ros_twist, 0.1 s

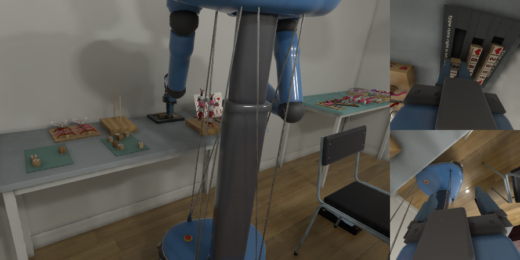R 220 -216 93, 0 0 -100, 0 -100 0, 94. L 594 194 48, 0 0 -100, 94 33 0, 23. Base. Camera -983 403 512, 91 -22 -34, -22 -97 6

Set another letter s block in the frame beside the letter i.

right_twist: {linear: {x: 0.000, y: 0.000, z: 0.000}, angular: {x: 0.00, y: 0.00, z: 0.00}}
right_gripper: {position: 0.094}
left_twist: {linear: {x: 0.006, y: -0.010, z: -0.040}, angular: {x: 0.00, y: 0.00, z: 0.00}}
left_gripper: {position: 0.017}
cmd_vel: {linear: {x: 0.000, y: 0.000}, angular: {z: 0.00}}
